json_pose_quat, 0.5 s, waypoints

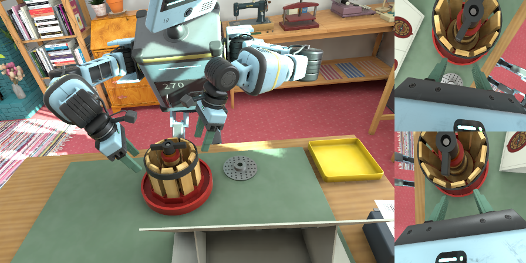R 610 -91 168, -12 34 -93, 94 34 0, 60. L 543 96 172, 12 -34 -93, -94 -33 0, 60. Base. Camera 1116 170 644, -79 -11 -60, -6 99 -12
{"right": {"position": [0.610, -0.091, 0.168], "rotation": [0.149, -0.567, -0.804, -0.104], "gripper": 0.060}, "left": {"position": [0.543, 0.096, 0.172], "rotation": [0.105, 0.803, -0.568, 0.148], "gripper": 0.060}, "base": [0.000, 0.000, 0.000]}

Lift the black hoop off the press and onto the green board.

{"right": {"position": [0.606, -0.079, 0.149], "rotation": [0.149, -0.567, -0.803, -0.105]}, "left": {"position": [0.548, 0.084, 0.149], "rotation": [0.107, 0.803, -0.567, 0.150]}}
